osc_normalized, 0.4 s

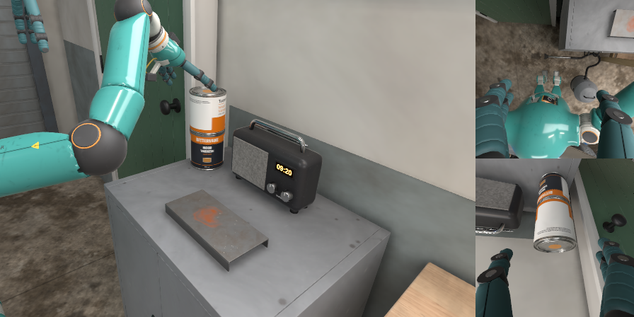R 680 -191 270, 69 18 -71, -26 97 -1, 126, tips 0 -76 145, 12 74 147, -12 74 147. L 367 -57 366, 0 0 -100, 0 -100 0, 126, tips 0 75 145, 12 -74 147, -12 -74 147. Camera 223 -887 460, 61 66 -44, 75 -66 5

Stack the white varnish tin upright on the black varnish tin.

[-0.195, -0.054, 0.200, 0.000, 0.000, 0.000, -1.00, 0.000, 0.000, 0.000, 0.000, 0.000, 0.000, 0.000, 0.000, 0.000, 0.000, 0.000, 0.000, 0.000, 0.000, 0.000, -1.00, 0.000, 0.000, 0.000, 0.000, 0.000, 0.000, 0.000, 0.000, 0.000]
